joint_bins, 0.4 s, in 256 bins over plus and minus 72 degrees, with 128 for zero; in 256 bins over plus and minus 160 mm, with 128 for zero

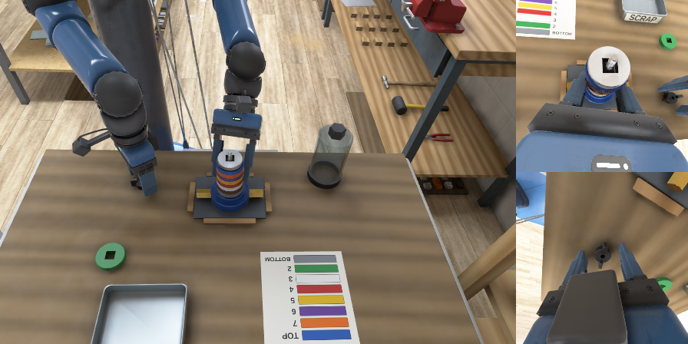R joints 0 -2 91 0 -89 -89, 422 -218 32, 0 0 -100, 100 -2 0, 60. L joints -26 9 76 20 -43 152, 553 -78 84, 49 -51 -71, -71 -70 1, 53. Torso joints 845. Base. Camera 950 -355 653, -49 43 -76, 61 79 6

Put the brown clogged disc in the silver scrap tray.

122 127 138 125 126 121 206 128 126 147 123 112 135 114 128 128 128 128
